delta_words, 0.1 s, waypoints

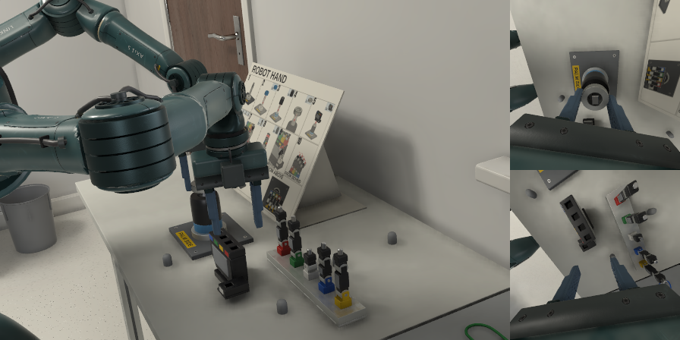R -71 420 881, 1 100 1, 99 -1 17, 56. L -150 445 1131, 0 100 0, 99 0 17, 45. Base. Camera 567, -4 36 93, 99 10 0

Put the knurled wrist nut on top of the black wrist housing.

R down 1 tipaway 0 L down 2 tipaway 0 close 10 B499500500
